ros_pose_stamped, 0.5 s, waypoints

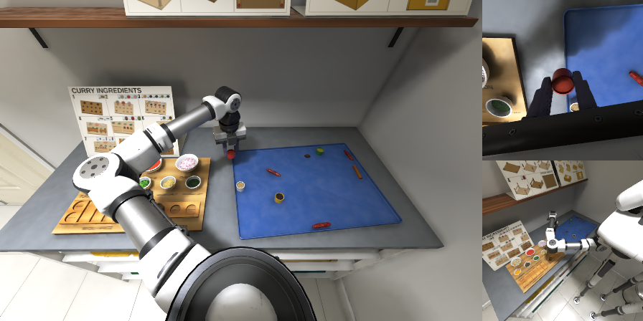R 735 41 98, 0 0 -100, 27 -96 0, 31. Base. Head 0 48. Camera 249 0 586, 67 0 -74, 0 -100 0
pose: {position: {x: 0.7347, y: 0.0408, z: 0.0976}, orientation: {x: -0.990, y: -0.138, z: 0.000, w: 0.002}}
gripper: {position: 0.0312}
base: {forward: 0.0000, left: 0.0000, turn_left: 0.000}
head: {pan: 0.000, tilt: 0.837}

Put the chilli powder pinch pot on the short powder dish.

pose: {position: {x: 0.5932, y: 0.1673, z: 0.0936}, orientation: {x: -0.974, y: -0.227, z: 0.004, w: 0.003}}
gripper: {position: 0.0265}
base: {forward: 0.0001, left: 0.0000, turn_left: 0.000}
head: {pan: -0.002, tilt: 0.837}
